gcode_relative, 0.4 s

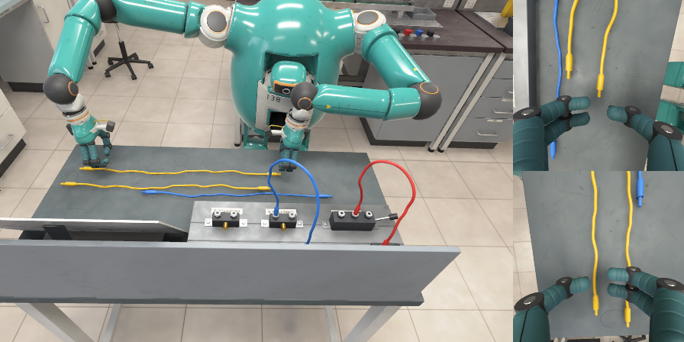R 357 -544 58, 0 16 -99, 100 1 0, 21, tips 0 -19 129, 12 19 130, -12 19 130. L 346 -15 57, 1 -12 -99, -100 -6 0, 20, tips 0 19 130, 12 -18 131, -12 -18 131. Base. Camera 1023 -128 704, -70 3 -71, 0 100 5

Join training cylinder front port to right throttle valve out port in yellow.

T1 G91 G1 X-3.7 Y-59.0 Z-19.4 A-7.8 B0.6 C-0.1 S20.9
T2 G91 G1 X-4.5 Y-32.6 Z-20.6 A7.4 B0.8 C-2.9 S20.8
